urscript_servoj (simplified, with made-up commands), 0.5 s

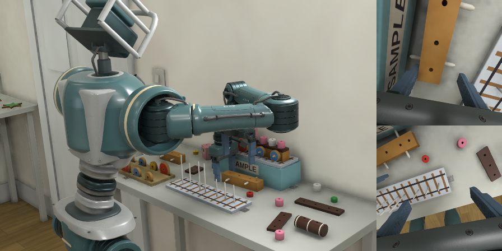R joints 90 38 -91 113 -90 89 -106, 406 -122 173, 0 0 -100, 0 -100 0, 110. L joints 60 17 -73 79 61 -91 -23, 494 59 29, 0 0 -100, -99 -16 0, 70. Torso joints 430. Base. Camera -650 -1330 762, 56 78 -29, 80 -60 -6
right: servoj([1.5723, 0.6683, -1.5871, 1.9667, -1.5761, 1.5551, -1.8426])
right: rq_move(0)
left: servoj([1.0550, 0.2975, -1.2771, 1.3722, 1.0625, -1.5872, -0.4091])
left: rq_move(93)
set_torso([0.430])
set_base([0.000, 0.000, 0.0000])

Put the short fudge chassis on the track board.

left: servoj([1.0549, 0.2975, -1.2769, 1.3735, 1.0628, -1.5886, -0.4083])
left: rq_move(107)
